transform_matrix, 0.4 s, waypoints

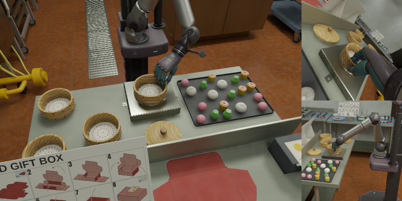R 520 50 82, 12 -21 -97, 49 -84 24, 3, tips 16 38 124, 20 59 125, 5 54 125, -13 53 122, -27 60 109. Base. Camera 1258 -171 775, -68 14 -72, 21 98 0
matrix: 0.863 0.490 0.121 0.520 0.505 -0.838 -0.208 0.050 0.000 0.240 -0.971 0.082; gripper: 0.003; thumb: 0.016 0.038 0.124; index: 0.020 0.059 0.125; middle: 0.005 0.054 0.125; ring: -0.013 0.053 0.122; little: -0.027 0.060 0.109
base: 0.000 0.000 0.000

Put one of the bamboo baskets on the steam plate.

matrix: 0.863 0.490 0.121 0.521 0.505 -0.838 -0.208 0.050 -0.001 0.241 -0.971 0.081; gripper: 0.016; thumb: 0.016 0.030 0.125; index: 0.020 0.067 0.125; middle: 0.005 0.062 0.125; ring: -0.013 0.062 0.123; little: -0.027 0.068 0.109
